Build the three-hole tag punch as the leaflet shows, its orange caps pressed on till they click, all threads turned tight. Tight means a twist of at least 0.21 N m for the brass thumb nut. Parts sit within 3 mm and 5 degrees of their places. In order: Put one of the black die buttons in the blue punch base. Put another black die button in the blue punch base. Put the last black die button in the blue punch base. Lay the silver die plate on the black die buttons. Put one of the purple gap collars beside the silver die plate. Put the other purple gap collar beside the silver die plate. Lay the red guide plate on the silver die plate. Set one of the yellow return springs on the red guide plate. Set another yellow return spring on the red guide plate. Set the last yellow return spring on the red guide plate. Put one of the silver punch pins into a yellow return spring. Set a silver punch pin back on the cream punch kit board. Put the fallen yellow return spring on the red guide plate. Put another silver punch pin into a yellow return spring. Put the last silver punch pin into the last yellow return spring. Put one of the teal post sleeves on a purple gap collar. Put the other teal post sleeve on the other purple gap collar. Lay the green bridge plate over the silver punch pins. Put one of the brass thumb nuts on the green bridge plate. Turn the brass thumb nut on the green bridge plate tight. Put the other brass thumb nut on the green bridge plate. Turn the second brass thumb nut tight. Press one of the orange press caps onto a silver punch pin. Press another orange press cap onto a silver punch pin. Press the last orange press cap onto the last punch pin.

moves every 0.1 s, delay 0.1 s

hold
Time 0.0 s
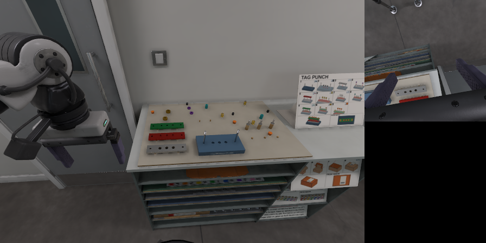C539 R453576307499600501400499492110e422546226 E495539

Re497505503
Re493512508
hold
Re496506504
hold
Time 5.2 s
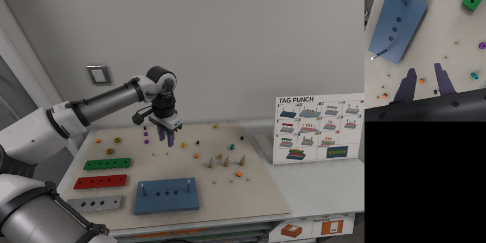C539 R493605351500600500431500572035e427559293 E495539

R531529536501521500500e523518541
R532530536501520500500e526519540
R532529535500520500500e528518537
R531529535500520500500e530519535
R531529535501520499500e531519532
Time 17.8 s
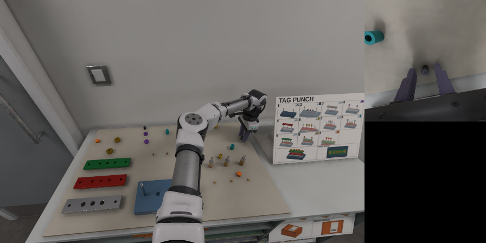C539 R583641392501600500493500600034e510580338 E495539

R500500500500500500466
hold
hold
hold
hold
hold
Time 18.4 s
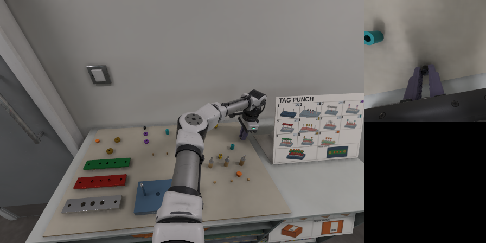C539 R583641392501600500493500600012e510580338 E495539

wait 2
R499495499
R497490497
R490485492e485487501
R482483486
R472483479
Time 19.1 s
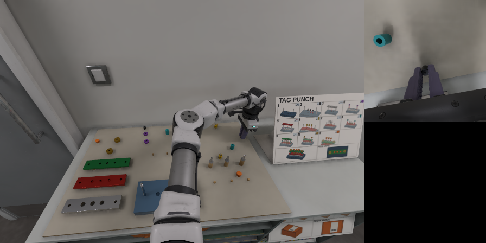C539 R579636389501600501493499600012e504575338 E495539

R465485472
R461487468e448486493
R459488467
R459489467
R459489467
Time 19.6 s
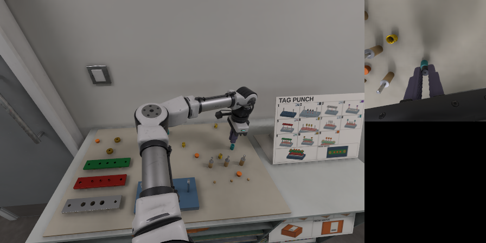C539 R559629373500600501493499600012e477569334 E495539

R458489466e453491481
R458489466e455489478
R458491466499500500500e455492475
R459493466e456493472
R458497467e458496470
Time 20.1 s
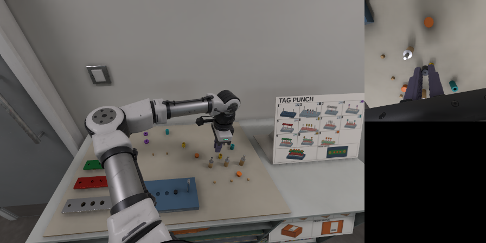C539 R536625355500600501493499600012e452565321 E495539

R458500467e458500467
R458503466e459503464
R458505466e461503461
R459505466e462503457
R459506466e465505454
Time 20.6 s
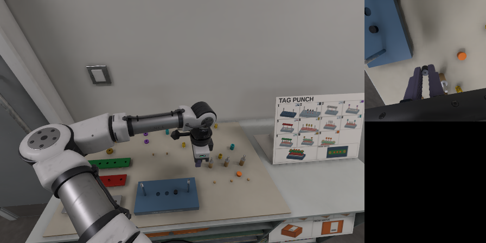C539 R514626338500600501493499600012e431566301 E495539

R459506466e467506450
R459506468e469507446
R463507470500500499500e475509446
R468509474e482508451
R477511481e488508464
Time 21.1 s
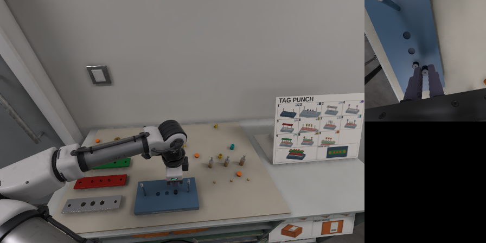C539 R493630321501600501492499600012e416570274 E495539

R485511488
R493509494
R498507498
hold
hold
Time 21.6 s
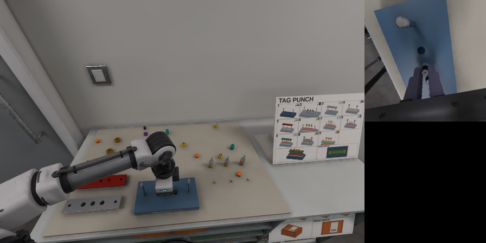C539 R489635318500600500493500600012e414573268 E495539

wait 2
R499501500
R499502500
R499503499
R500503499
R500503500
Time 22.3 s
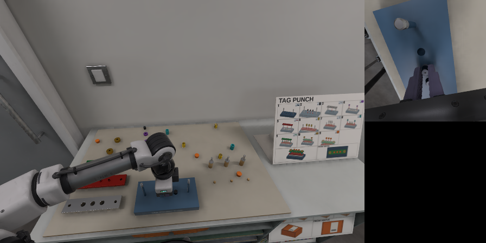C539 R489636318500600500492500600012e413573267 E495539

R500503501
R500503500
R500502500
R500502500
R500503500
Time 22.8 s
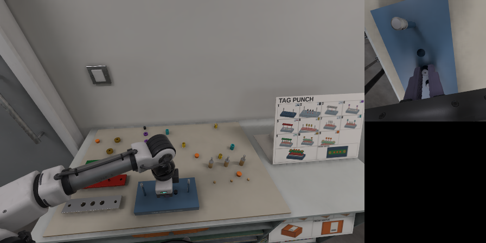C539 R489637318500600500493500600012e413574268 E495539

R500503500
R500502500
hold
hold
R500501500500500500512
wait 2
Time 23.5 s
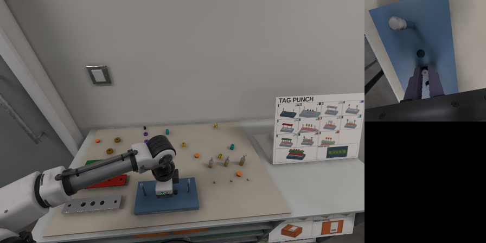C539 R489638318500600500493500600013e413574268 E495539

R500501500
hold
hold
R500495500
R499490502500499500510
R496486509500496500500
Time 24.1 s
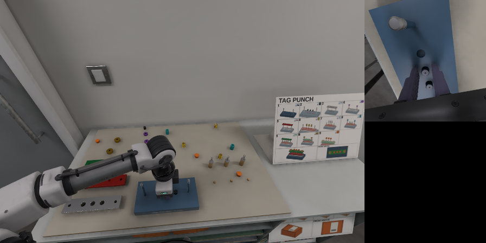C539 R489637318500600501492499600024e414574267 E495539

R493484517500492499500
R489487527500487499500e502491505
R485492537500482498500e503494509
R483497544500479498500e504500515
R482500547500478498500e504502517
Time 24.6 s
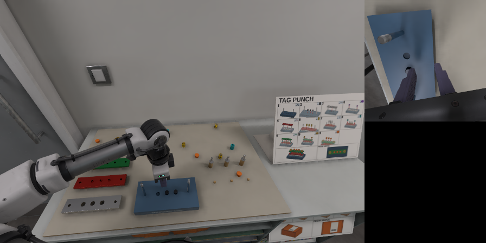C539 R483630332503600501470500595034e415571272 E495539

R481501548501477498500e506502519
R480501549502477498500e506501518
R480502549502477499500
R480502549502477499500
R481502549502477499500
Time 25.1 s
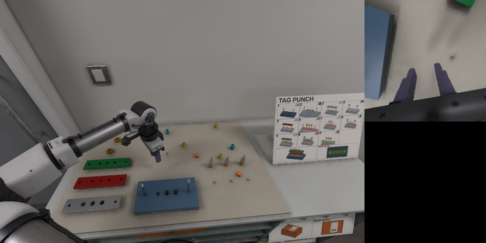C539 R474630357505600504434501575034e418573282 E495539

R480502549502477499500e511500524
R480501549503477499500e512498524
R480501550503477500500
R480501550503477500500
R480502549503477500500e517503527
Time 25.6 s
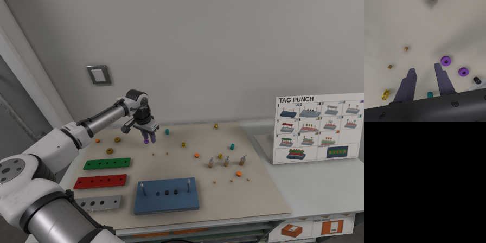C539 R463631384505599510409501541034e425574296 E495539

R479502549503477500500e520501529
R480502549503478501500e523501529
R482503544503480501500
R484506538503482501500
R488508527502487501500
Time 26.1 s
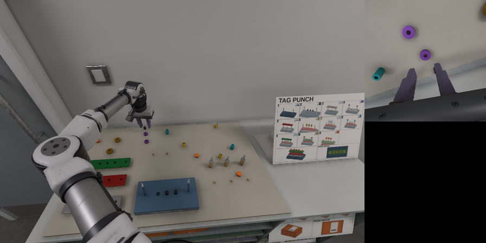C539 R453631408501599515400501503034e437576311 E495539

R493509517502492501500
R497508509
R499507503
hold
hold
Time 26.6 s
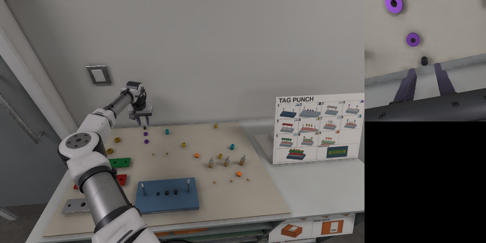C539 R450636415499599517400500492034e440578314 E495539

hold
R500502500
R500506500
R501510500
R501511500
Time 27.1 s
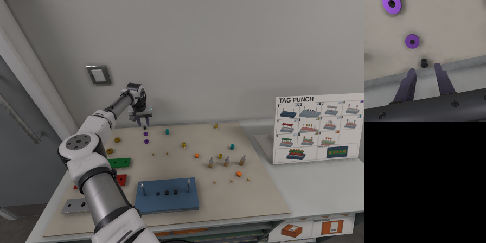C539 R450638415499598517400500492034e440580314 E495539

R500510500
R500508500
hold
hold
R500500500500500500466
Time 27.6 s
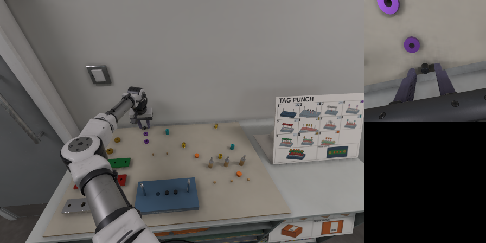C539 R451641415499598517400500492034e440582315 E495539

hold
hold
hold
hold
hold
hold
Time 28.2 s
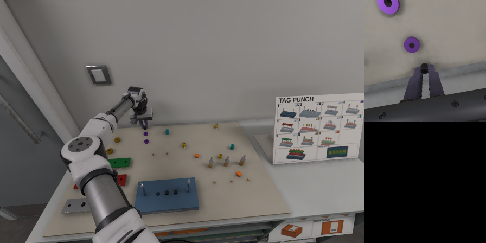C539 R451641415499598517400500492012e440582315 E495539

hold
R500495498e499493500
R501490495500502500500
R504487487500506500500
R508486478500511499500
R512488466500516499500
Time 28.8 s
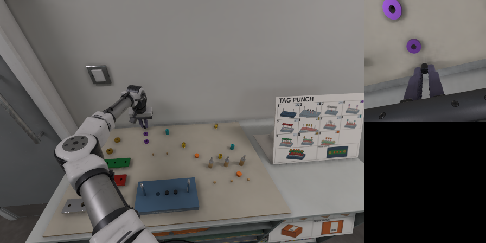C539 R452637411500598518400500498012e436578310 E495539

R515491456499520499500e473493467
R517494450499523499500e473494463
R518496447499525499500e475496462
R519496446500525499500e478499463
R519496446500525499500e481501464
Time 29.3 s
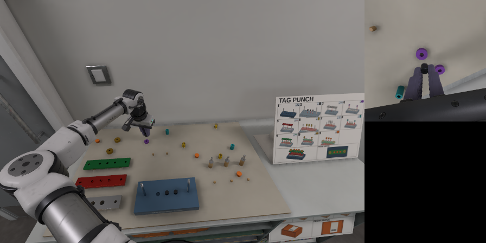C539 R460634386506598516407500537012e422576290 E495539

R519496446499525499500e484500465
R518497447499525499500e486501466
R518497447500525500500e488501466
R518496446500526499500e489502465
R518496446499526499500e491502467
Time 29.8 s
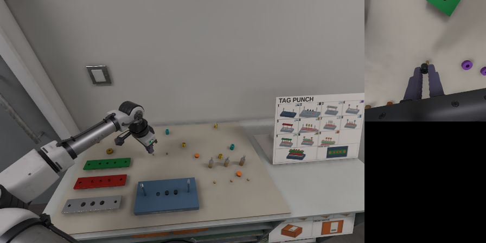C539 R469632358512598512433499574012e414576271 E495539

R518496447499525499500e493502469
R518497446499525500500e494503469
R518497447500525500500e496505471
R516499451500523499500e497506472
R514502458499520499500e497505476
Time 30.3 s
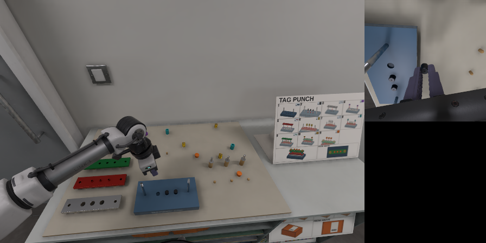C539 R478630330516599505473499596012e411577255 E495539

R511505469499515499500
R507507480500510500500
R503507490
R501506496
hold
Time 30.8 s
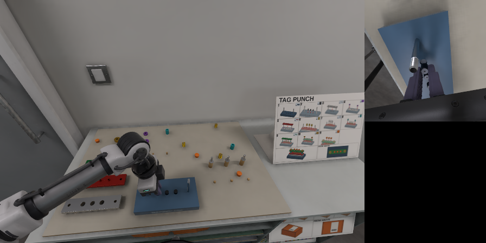C539 R482633317517599502492500600012e411580250 E495539

hold
R500500501
hold
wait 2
R500501500
R500502499
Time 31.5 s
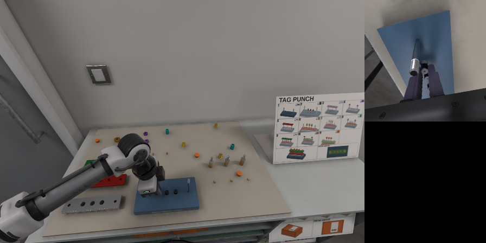C539 R482634318517599502492500600012e411580250 E495539

R499503499
R499503500
R500503500
R501503500
R500503500
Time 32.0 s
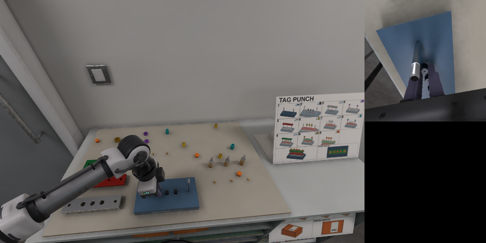C539 R482635317517599502492500600012e411581249 E495539

R500503500
R500503500
R500502500
R500502500
R500503500
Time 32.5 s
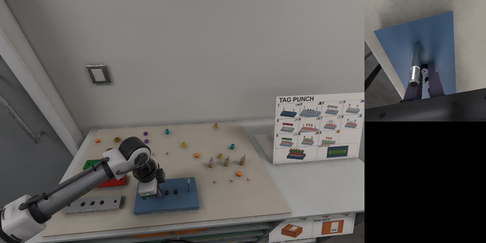C539 R482637317517599502492500600012e411582249 E495539

hold
R500500500
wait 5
R500500500500500500512
hold
hold
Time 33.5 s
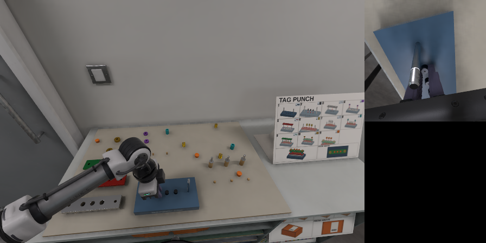C539 R482637317517599502492500600013e411582249 E495539

hold
hold
hold
R500494500
R499487500500500500539
R496476500
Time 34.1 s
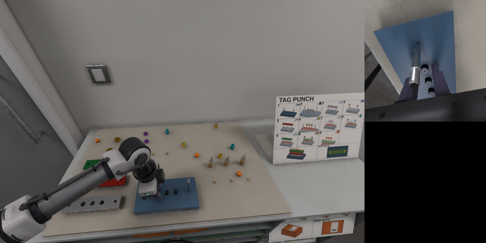C539 R482635317517599502492500600024e411581249 E495539

R492466499
R487460498499500501500e501479491
R481460498499500502500e502479489
R473469497499500502500e502487483
R465482496500500503500e502496477
